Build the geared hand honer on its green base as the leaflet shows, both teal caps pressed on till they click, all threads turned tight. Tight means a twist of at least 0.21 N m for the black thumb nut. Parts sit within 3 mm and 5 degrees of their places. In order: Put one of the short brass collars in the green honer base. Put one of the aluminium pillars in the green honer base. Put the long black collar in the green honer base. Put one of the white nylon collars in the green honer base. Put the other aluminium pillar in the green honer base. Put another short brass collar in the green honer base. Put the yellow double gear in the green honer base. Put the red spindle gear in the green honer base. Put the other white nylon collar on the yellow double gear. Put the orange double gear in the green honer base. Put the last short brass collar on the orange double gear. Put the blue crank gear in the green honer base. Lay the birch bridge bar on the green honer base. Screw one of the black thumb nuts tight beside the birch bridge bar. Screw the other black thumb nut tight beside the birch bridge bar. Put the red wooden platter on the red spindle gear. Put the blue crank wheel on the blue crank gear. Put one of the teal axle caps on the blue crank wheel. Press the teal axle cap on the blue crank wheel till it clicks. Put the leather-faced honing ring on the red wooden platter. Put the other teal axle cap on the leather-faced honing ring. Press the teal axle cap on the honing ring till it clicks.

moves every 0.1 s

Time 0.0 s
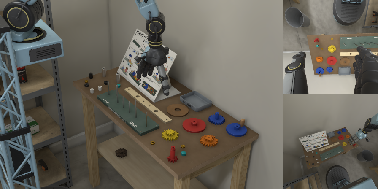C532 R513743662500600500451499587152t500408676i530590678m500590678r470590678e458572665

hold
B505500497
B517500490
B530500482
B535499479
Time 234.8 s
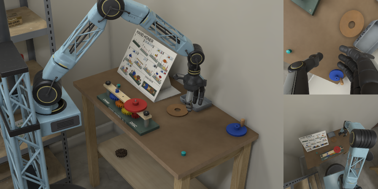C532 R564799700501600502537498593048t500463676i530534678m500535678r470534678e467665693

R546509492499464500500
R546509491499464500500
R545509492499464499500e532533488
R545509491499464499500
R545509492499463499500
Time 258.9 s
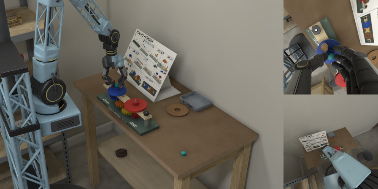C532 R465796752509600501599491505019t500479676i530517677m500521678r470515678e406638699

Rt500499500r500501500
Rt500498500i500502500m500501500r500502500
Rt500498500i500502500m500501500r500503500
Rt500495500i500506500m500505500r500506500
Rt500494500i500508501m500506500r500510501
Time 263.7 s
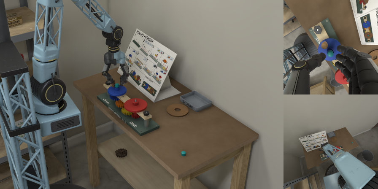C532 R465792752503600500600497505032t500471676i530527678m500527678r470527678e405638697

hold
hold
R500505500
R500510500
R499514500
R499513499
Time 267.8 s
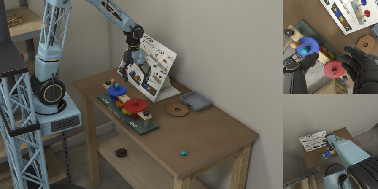C532 R493789746502600500597498477082t500447676i530551678m500553679r470551678e416640701

R556518489500511499500m500505500
R555518489500510499500
R556518489500511500500e544518511
R556518489500511500500e544520509
R556518489500511499500
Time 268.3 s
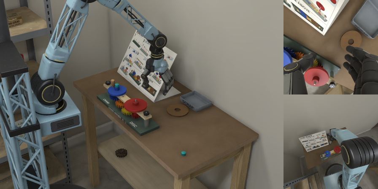C532 R522798740501600499591499458091t500442676i530556678m500556679r470556678e439649708

R555518490500511499500
R554520490500511499500
R551525490500511499500
R539533493500511499500
R525537496501510499500
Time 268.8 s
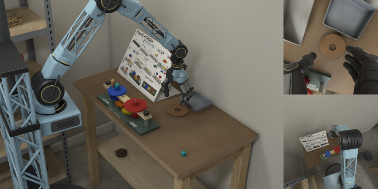C532 R546812735500600499581499441091t500442676i530556678m500556679r470556678e460663713

R512531498501508499500
R505521499500505499500
R500509501
R499503501
hold
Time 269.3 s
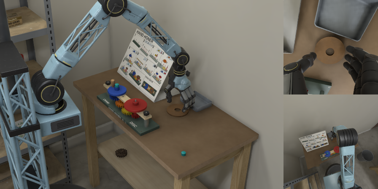C532 R548819734501600499577499436091t500442676i530556678m500556679r470556678e466669715

hold
R500503500
R500507500
R500512501
R500514501
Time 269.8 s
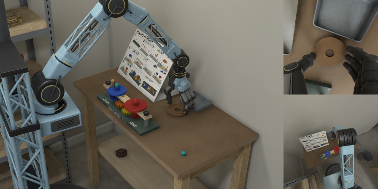C532 R548822735501600499577499436091t500442676i530556678m500556679r470556678e467670716

R500513501
R500509500
R500504500
hold
R500501500
hold
Rt500501500i500498500m500499500r500499500
Rt500504500i500495500m500496500r500496500
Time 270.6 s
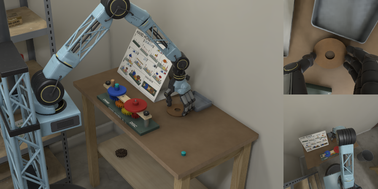C532 R548826735501600499577499436091t500442676i530556678m500556679r470556678e469672716

hold
R500501500500500499500t500504500i500495500m500496500r500496500
Rt500504500i500495500m500500499r500495500
Rt500504500i500495500
Rt500505500i500499500r500495500
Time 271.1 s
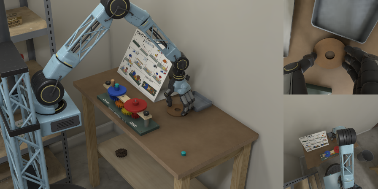C532 R548826735501600500577499436087t500445676i530550678m500555678r470550678e469672716

Rr500500499
Rt500503500i500498500m500498501r500498500
Rt500509499i500495499m500495500r500495499
Rt500514499i500492499m500492500r500492499
Rt500515499m500491500
R500500500
R500495500500499500500
R500488500500497500500
R499475499500492500500
R497463498499487500500
R491454496499482500500
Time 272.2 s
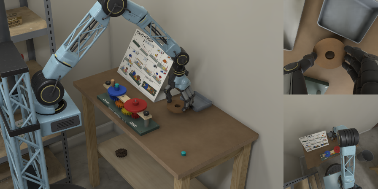C532 R548817735501600500583499445087t500445676i530550678m500555678r470550678e465667713

R483451494500478500500
R473455490500476500500
R465462486500476500500
R458471485500477501500
R454478483500479501500
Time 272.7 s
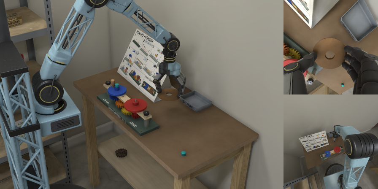C532 R533796730502600500598498483087t500445676i530550678m500555678r470550678e446652702

R451484481499480501500
R449487482499480501500
R449488481499481501500
R450488482500481501500
R452488482500481501500
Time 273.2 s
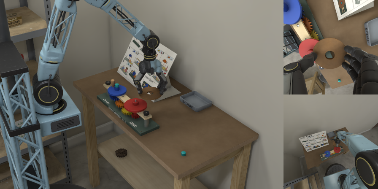C532 R508788720503600501598497518087t500445676i530550678m500555678r470550678e424641692

R455490483500482501500
R463498487499484501500
R474506490499486501500
R486512495499489501500
R495512498500493501500
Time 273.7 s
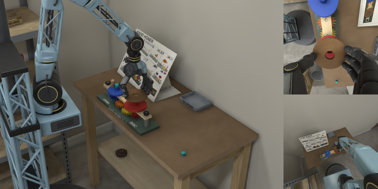C532 R491788715502600501590498544087t500445676i530550678m500555678r470550678e410638688

R498508500500497501500
R500503500500499501500
hold
hold
R501505501
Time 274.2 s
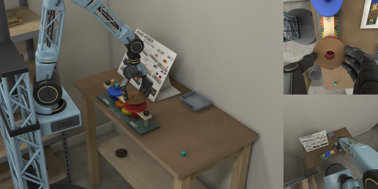C532 R491790714501600501588499547087t500445676i530550678m500555678r470550678e412638689

R501511501
R501514501
R501513500
R500511500
R500511500
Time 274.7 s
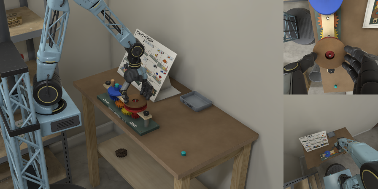C532 R491796715501600501588499547087t500445676i530550678m500555678r470550678e418640690

R500510500
R500509500
R500506500
hold
hold
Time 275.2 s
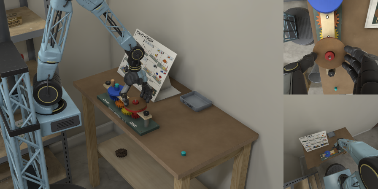C532 R491800715501600501588499547087t500445676i530550678m500555678r470550678e421641691

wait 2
R500500500t500513499i500493500m500493500r500493500
R500499500t500507500i500499500m500496500r500498500
Rt500499500i500504500m500501500r500504500
R500498500t500497500i500506500r500506500
R500498500t500496500i500507500m500501500r500507500
R500497500t500496500i500504500r500504500
R500495500t500498500
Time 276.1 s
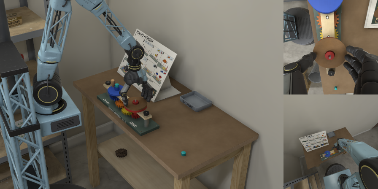C532 R491799715501600501588499547091t500442676i530556678m500556678r470557678e420640691

R500491500
R499488500
R499487500
R500491500
hold
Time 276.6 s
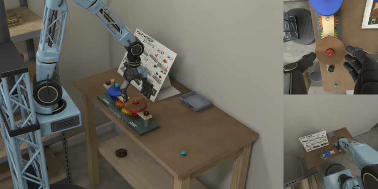C532 R491794715501600501588499547091t500441676i530556678m500556678r470557678e415639690

hold
hold
R501494499t500502500i500498500m500499500r500498500
R502488497t500505500i500495500m500495500r500495500
R507487490t500509500i500492500m500492500r500492500
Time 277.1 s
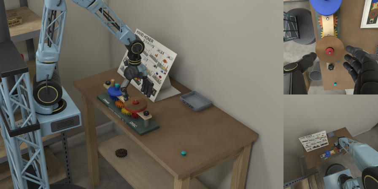C532 R491791714501600501588499547087t500444676i530554678m500554678r470554678e414639689

R514492482t500511500i500489500m500489500r500489500
R523502471t500512500i500488500m500488500r500488500
R529510463t500511500i500488500m500488500r500488500
R533515458t500512500i500488500m500488500r500488500
R535516457500500499500t500512500i500488500m500488500r500488500
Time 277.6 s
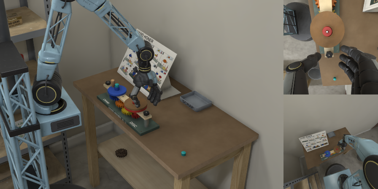C532 R505794697501600501588499547054t500459676i530537678m500537678r470537678e422641687

R534516457t500512500i500489500m500489500r500488500e534511486
R534515456t500503500i500498500m500498500r500498500
R534515456t500507498i500496499m500496499r500496499
R534516457t500502500i500497500m500497500r500498500
R534516457t500502500i500499500m500498500r500498500
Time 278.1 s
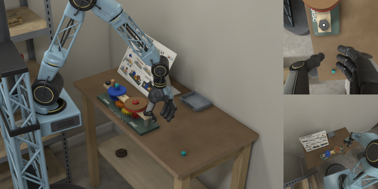C532 R522802675501600502588498547037t500468675i530529678m500529678r470529678e440647679

R534515456500500499500t500506499i500497500m500497500r500497500
R534515456t500502500i500499500m500499500r500499500
R534515457t500504499i500497499m500497499r500498499
R534516457499500498500t500499501i500499500m500501500r500499500
R534516458i500501500m500501500
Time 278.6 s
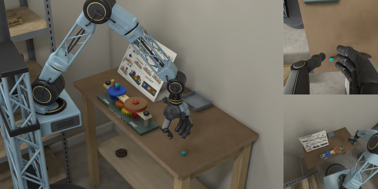C532 R539810652502600502588497547032t500471675i530527678m500527678r470527678e456657668

R528519464i500501501r500500501
R521521473500500499500i500501500
R512520485
R505516495
R501509500
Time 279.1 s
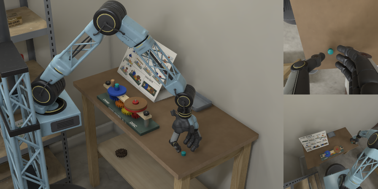C532 R547820642503600502588497547034t500470676i530528678m500528678r470527678e467666661

hold
hold
hold
hold
R499504501
R499508502
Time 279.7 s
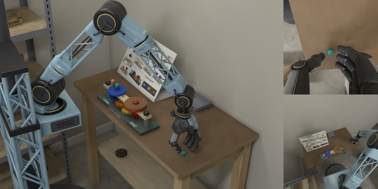C532 R547820642503600502588496547035t500470676i530528678m500528678r470527678e467667661

R500513502
R500514501
R499514501
R500510501
R500505500
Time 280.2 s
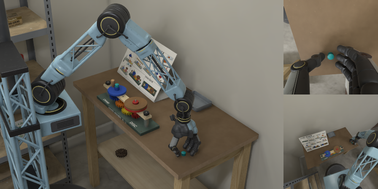C532 R547827643503600502588497547035t500470676i530528678m500528678r470527678e471670660

R500502500
hold
hold
Rt500504500i500497500m500497500r500495500
Rt500507500i500494500m500494500r500494500
Rt500510500i500490500m500490500r500494499
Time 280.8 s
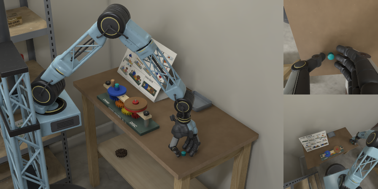C532 R547827643503600502588497547028t500473676i530524678m500524678r470523679e471670660

Rt500505500i500496500m500495500r500494500
Rt500505500i500495500m500495500r500494500
Rt500501500i500500501m500499500r500499500
Rt500505498i500498499m500498499r500499499
Rt500508498i500497499m500497499r500499499
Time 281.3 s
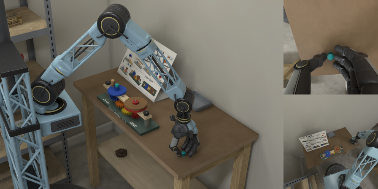C532 R547827643503600502588497547019t500477676i530519678m500520678r470518678e471670660

Rt500509497m500496499r500498499
Rt500507498
R500497501i500498499m500494498r500498499
R500491501m500493498
R496481504
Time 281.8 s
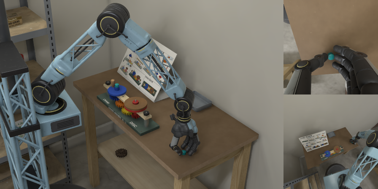C532 R547825643503600502588497547017t500480675i530516677m500521678r470516677e470669661

R490472511i500499500
R481469522
R473472534
R467476541
R465478544
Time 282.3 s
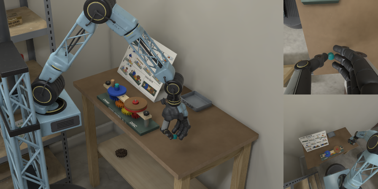C532 R535811658504600501588496547017t500480675i530515677m500521678r470516677e456657669

R464478543
R464478543
R464478543
R465478544
R466478544
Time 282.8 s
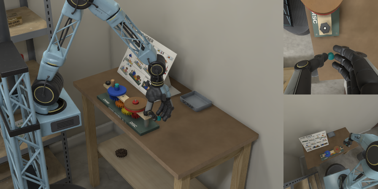C532 R517799681504600501588496547017t500480675i530515677m500521678r470516677e437646680

R465478544
R465478544
R465478544
R465478543
R465479542501500501500
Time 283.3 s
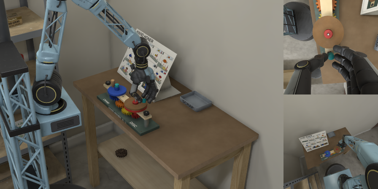C532 R499788703504600501588496547017t500480675i530515677m500521678r470516677e416639686

R470484537
R477493529t500504499m500492497
R486503519
R493511510
R497511504
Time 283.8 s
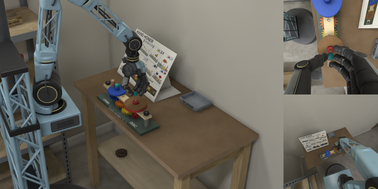C532 R490788714503600501588497547017t500480675i530515677m500520678r470516677e408637688

R500507501
hold
hold
R500499500
R500502500501500499500
R500506500501500498500
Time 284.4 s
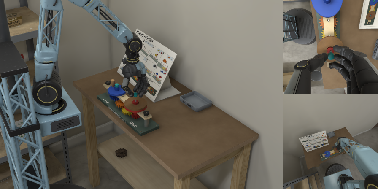C532 R490789714503600502588496547017t500480675i530515677m500520678r470516677e409638688

R500510499501500497500
R499511499501500497500
R499511500501500498500
R500510500501500499500
R500509500
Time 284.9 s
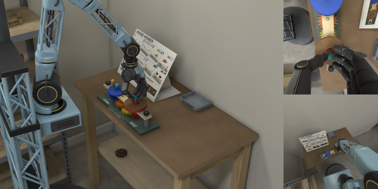C532 R490794714507600504588492547017t500480675i530515677m500520678r470516677e412638688

R500508500
R500505500
hold
hold
Rt500504499m500494498
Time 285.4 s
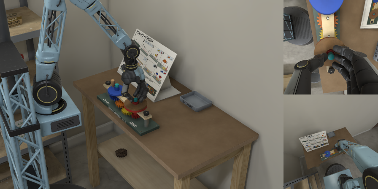C532 R490796714507600504588492547017t500479675i530515677m500520678r470516677e414639689

Rt500501500m500498500
Rt500499500m500501500
Ri500501500r500501500
Rt500499500i500502500m500501500r500502500
Rt500499500
Rt500496500i500504500m500503500r500504500
Rt500493500i500508501m500507500r500507501
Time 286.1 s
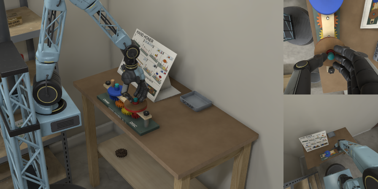C532 R490796714507600504588492547023t500477676i530518677m500523678r470519677e414639689

Ri500509501m500506500r500508501
Rm500503500
Ri500504501r500504501
hold
hold
R501496500499500501500i500501500r500501500
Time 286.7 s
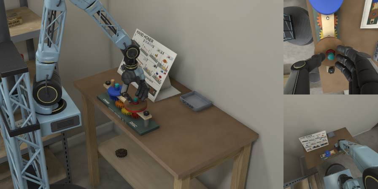C532 R490796714507600504588492547033t500471676i530526678m500528678r470526678e414639689

R501491500499500502500
R502488501499500503500
R501489501499500503500
R502493501499500502500
hold
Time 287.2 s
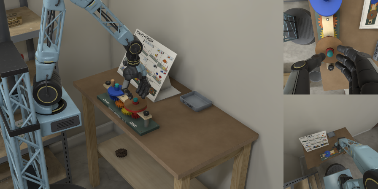C532 R491792715503600502588496547033t500471676i530527678m500528678r470527678e412638688

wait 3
Rt500501500i500498500m500498500r500498500
Rt500505500i500495500m500494500r500495500
hold
Ri500495500m500494500r500495500
Rt500505500i500495500m500494500r500495500
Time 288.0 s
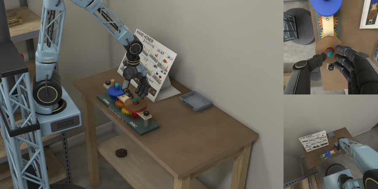C532 R491792715503600502588496547022t500476676i530522678m500521678r470522678e412638689

Rt500504500i500495500m500494500r500495500
Rt500504500i500495500m500494500r500495500
Rt500504500i500495500m500494500r500495500
Rt500504500i500495500m500494500r500495500
Rt500504500i500495500m500494500r500495500
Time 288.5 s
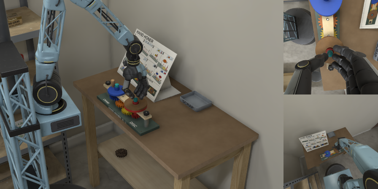C532 R491792715503600502588496547008t500481676i530515678m500513679r470514678e412638689

Rt500504500i500495500m500494499r500495500
Rt500504500i500495500m500495499r500495500
Rt500504500i500495500m500496500r500495500
Rt500504500i500495500m500498500r500496500
Rt500504500i500497500r500497500
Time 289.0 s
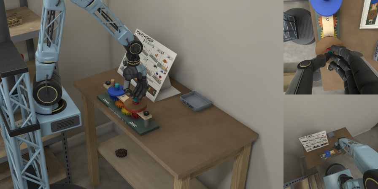C532 R491792715503600502588496547000t500486676i530508678m500507678r470508678e412638689

R500504500t500505500
R500507500t500501500
R500510500t500503499i500498499m500497499r500498499
R499512500t500504498i500497499m500495499r500497499
R499515499
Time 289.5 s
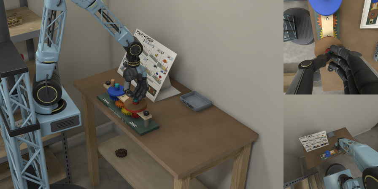C532 R491793715504600502588496547000t500488676i530505678m500509678r470505678e414639689

R498517499
R498517499
hold
hold
R498509499t500503499i500502500m500497500r500502500
R498501499t500495500i500510501m500505501r500511501
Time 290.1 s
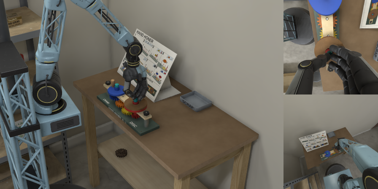C532 R491794715504600502588495547000t500488675i530505677m500509678r470505677e414639689

R498497499t500486501i500517501m500515501r500517501
R499494500t500483501i500517500m500513500r500517500
Ri500516500m500515500r500515500
Rt500492500r500510500
Rm500505500
